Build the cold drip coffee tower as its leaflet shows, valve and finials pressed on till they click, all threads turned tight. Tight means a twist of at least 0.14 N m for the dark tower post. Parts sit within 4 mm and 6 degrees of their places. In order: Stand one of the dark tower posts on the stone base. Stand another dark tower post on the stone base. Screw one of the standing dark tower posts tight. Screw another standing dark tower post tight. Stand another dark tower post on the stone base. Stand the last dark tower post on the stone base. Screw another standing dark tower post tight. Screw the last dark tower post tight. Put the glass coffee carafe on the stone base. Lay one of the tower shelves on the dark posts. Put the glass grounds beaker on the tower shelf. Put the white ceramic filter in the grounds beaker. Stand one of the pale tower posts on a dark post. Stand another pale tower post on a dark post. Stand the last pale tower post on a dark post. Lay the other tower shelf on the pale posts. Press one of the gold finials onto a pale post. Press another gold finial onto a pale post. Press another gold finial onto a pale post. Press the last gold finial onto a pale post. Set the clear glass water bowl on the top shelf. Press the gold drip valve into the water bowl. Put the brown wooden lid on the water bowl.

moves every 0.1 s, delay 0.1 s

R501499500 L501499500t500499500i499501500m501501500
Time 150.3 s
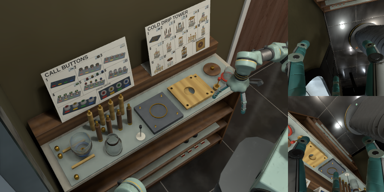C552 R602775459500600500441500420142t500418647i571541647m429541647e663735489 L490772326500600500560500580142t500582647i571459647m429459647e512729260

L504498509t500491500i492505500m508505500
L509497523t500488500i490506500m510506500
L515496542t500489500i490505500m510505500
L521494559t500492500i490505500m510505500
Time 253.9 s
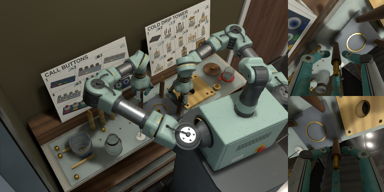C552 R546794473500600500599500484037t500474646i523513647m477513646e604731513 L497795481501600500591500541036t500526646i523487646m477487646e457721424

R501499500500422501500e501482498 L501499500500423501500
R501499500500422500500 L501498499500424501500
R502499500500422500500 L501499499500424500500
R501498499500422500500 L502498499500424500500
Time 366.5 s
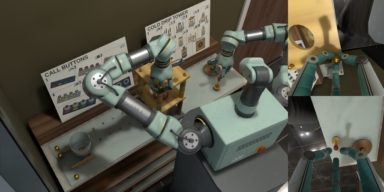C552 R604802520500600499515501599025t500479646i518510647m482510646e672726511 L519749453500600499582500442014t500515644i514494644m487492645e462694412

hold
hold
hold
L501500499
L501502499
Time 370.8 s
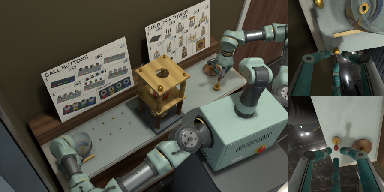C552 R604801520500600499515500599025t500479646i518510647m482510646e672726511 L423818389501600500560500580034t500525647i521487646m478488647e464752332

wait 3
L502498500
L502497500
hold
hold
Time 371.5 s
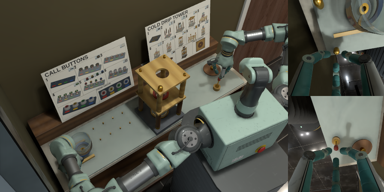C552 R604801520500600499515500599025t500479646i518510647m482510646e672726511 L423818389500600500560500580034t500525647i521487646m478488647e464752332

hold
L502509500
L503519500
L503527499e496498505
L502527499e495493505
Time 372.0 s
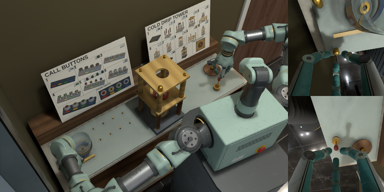C552 R604801520500600499515500599025t500479646i518510647m482510646e672726511 L424820389500600500560500580034t500525647i521487646m478488647e464753332

L502520499e496494504
hold
hold
hold
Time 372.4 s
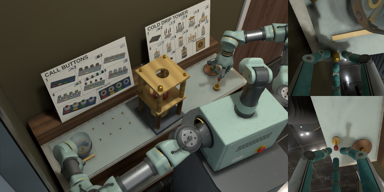C552 R604801520500600499515500599025t500479646i518510647m482510646e672726511 L424828389500600500560500580034t500525647i521487646m478488647e463751333

hold
L501498499500499501500t500496500i497502500m504502500
Lt500488500i490506500m511506500e498496502
Lt500488500i490506500
L501498500t500497498i496502498m504502498
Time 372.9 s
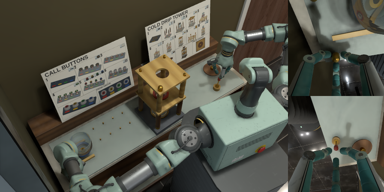C552 R604801520500600499515500599025t500479646i518510647m482510646e672726511 L424828389500600500560500580026t500520647i518489647m482490647e463751333

L501498500500500500500t500489494i486509491m515508491
Lt500479487i474516480m527515480
Lt500473483i467519473m532519473
Lm532518473
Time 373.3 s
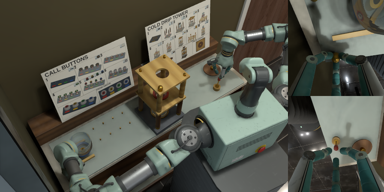C552 R604801520500600499515500599025t500479646i518510647m482510646e672726511 L424828389500600500560500580016t500516646i515492646m487492646e463750333

L501490500t500474483
L501477500
L501458500i467519473
L501440499e502490495
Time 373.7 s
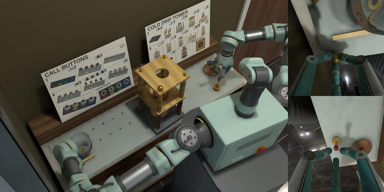C552 R604801520500600499515500599025t500479646i518510647m482510646e672726511 L424826389500600500560500580015t500515645i514492645m487492645e463750332

L502427499e501488496
L502419499e498486500
L505417503e495483504
L509417509e491481510
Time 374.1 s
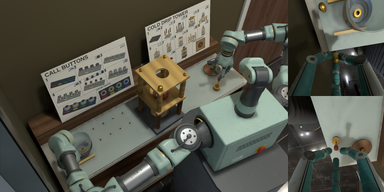C552 R604801520500600499515500599025t500479646i518510647m482510646e672726511 L424806389499600500560500580015t500515645i514492645m487492645e464747330

L517422518
L526428528
Re499500500 L536439539e482475528
L545451548
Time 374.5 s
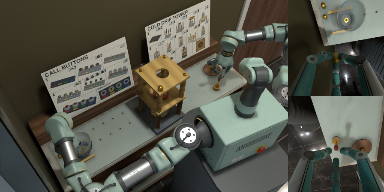C552 R604801520500600499515500599025t500479646i518510647m482510646e672726511 L427781393499600500560500580015t500515645i514492645m487492645e461740334

L550462554
L553469557
L553472557
L554474557e479489563
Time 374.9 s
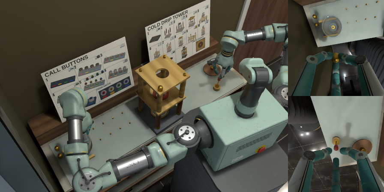C552 R604801520500600499515501599025t500479646i518510647m482510646e672726511 L442767410499600500560501580015t500515645i514492645m487492645e454735346

L554474558e482483567
L554473558e486475570
L554473558e491470571
L554472557e497467574
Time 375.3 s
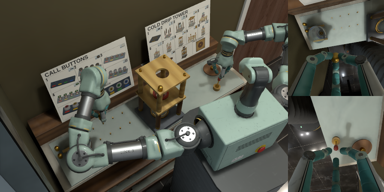C552 R604801520500600499515500599025t500479646i518510647m482510646e672725511 L459759428499600500560500580015t500515645i514492645m487492645e448730366

L554473557e502468575
L554473557e508469577
L554473558
L554474558
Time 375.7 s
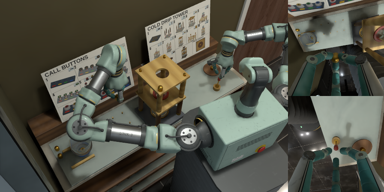C552 R604801520500600499515500599025t500479646i518510647m482510646e672725511 L475751447499600500560501580015t500515645i515492645m487492645e448720389

L554474558e526472575
L554474558
L554474557
L554474557
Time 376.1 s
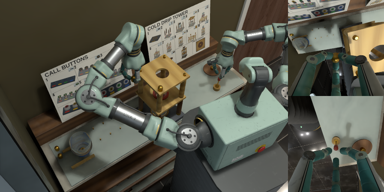C552 R604801520500600499515501599025t500479646i518510647m482510646e672725511 L492743466499600499560501580015t500515645i515492645m487492645e455711413

L554475557
L554476558
L552485557
L550499555
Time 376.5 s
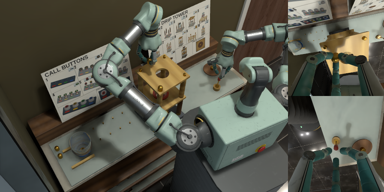C552 R604801520500600499515501599025t500479646i518510647m482510646e672725511 L510735485500600499560501580015t500515645i515492645m487492645e469702434

L542514545
L528527530e523523534
L514528515
L505519504t501475484i466519472m531519474
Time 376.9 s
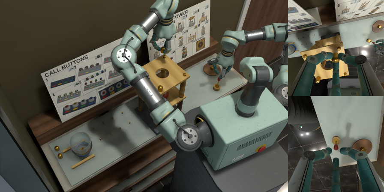C552 R604802520500600499515501599025t500479646i518510647m482510646e672725511 L524737501499600499560501580015t500515645i515492645m487492645e483702448

hold
hold
hold
L500499499
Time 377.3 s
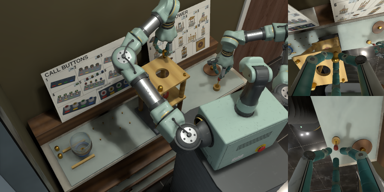C552 R604801520500600499515501599025t500479646i518510647m482510646e672725511 L525742502500600500560500580015t500515645i514492645m487493645e483707451

hold
hold
L498500498
L498500497
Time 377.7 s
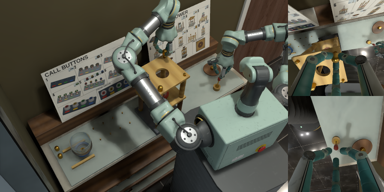C552 R604801520500600499515501599025t500479646i518510647m482510646e672725511 L526743502500600500560500580015t500515645i514492645m487493645e483707451

hold
hold
L499499498
hold
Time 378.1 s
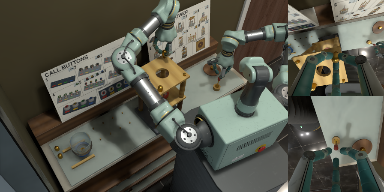C552 R604801520500600499515501599025t500479646i518510647m482510646e672725511 L525743502500600500560500580015t500515645i514492645m487493645e483707451

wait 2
L500499497
L500500497
L500502497
L500506498
L500510498
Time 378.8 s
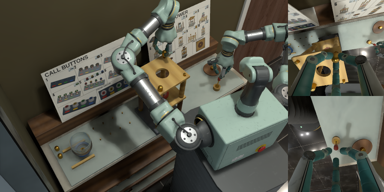C552 R604801520500600499515501599025t500479646i518510647m482510646e672725511 L525743502499600500560500580015t500515645i514492645m487493645e483707451

L500513498
L500515498
L500514498
L499513498
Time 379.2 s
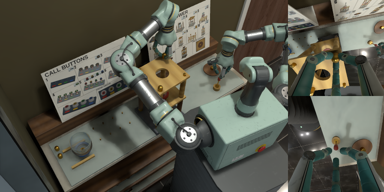C552 R604801520500600499515501599025t500479646i518510647m482510646e672725511 L525747502500600500560500580015t500515645i514492645m487493645e482710451

L499512498
Li468519474m532518474
hold
hold
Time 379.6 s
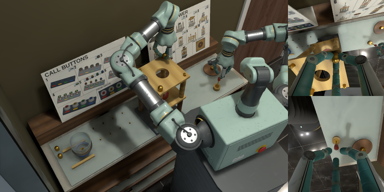C552 R604801520500600500515500599025t500479646i518510647m482510646e672725511 L525748501499600501560499580015t500515645i514492645m487493645e481711451

hold
L499506499
L499502499
L499498499
L499495498
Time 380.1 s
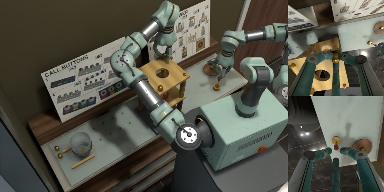C552 R604802520500600499515501599025t500479646i518510647m482510646e672725511 L525748502499600500560500580015t500515645i514492645m487493645e481711451

L500495498
hold
hold
hold
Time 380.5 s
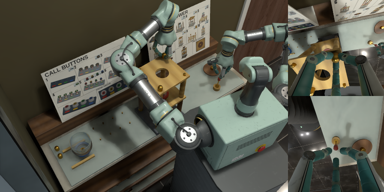C552 R604802520500600499515501599025t500479646i518510647m482510646e672725511 L525747502499600500560501580015t500515645i514492645m487493645e482710451

L500497498
hold
L499499499
L500501498
L500502498
L500502498
